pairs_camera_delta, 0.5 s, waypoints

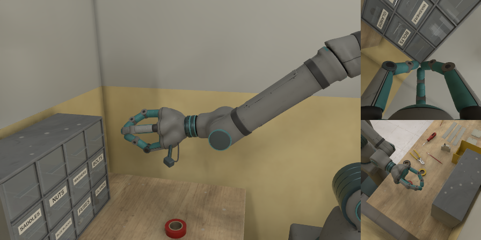R -154 32 833, -96 8 28, -20 -89 -42, 5, tips 0 -16 174, 9 5 173, -9 5 173. Camera 578, -1 -95 -33

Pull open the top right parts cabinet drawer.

position x=-17 y=+17 z=+8 rotation rx=-6.3 ry=-3.4 rz=+10.5 grip=+23 thumb thumb_x=+0 thumb_y=-8 thumb_z=+5 index index_x=+12 index_y=+7 index_z=+6 middle middle_x=-12 middle_y=+7 middle_z=+6
